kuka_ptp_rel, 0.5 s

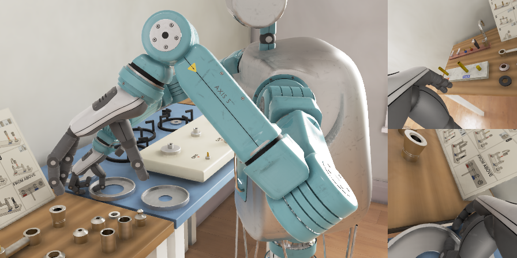R joints 75 36 -86 92 44 -59 54, 570 -145 -3, -8 -2 -100, 97 22 -8, 9, tips 17 30 106, 18 65 107, 6 43 74. L joints 13 81 42 115 79 -105 29, 389 488 342, 0 0 -100, -97 -25 0, 96, tips 15 12 123, 21 -106 124, 4 -106 125. Torso joints 263. Base. Camera 250 1107 628, 1 -95 -33, -100 0 -2

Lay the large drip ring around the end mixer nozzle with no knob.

R: GRIP(2.1)
R: SET_thumb({thumb_x 0.1, thumb_y 4.2, thumb_z 0.5})
R: SET_index({index_x 1.5, index_y -7.1, index_z 0.5})
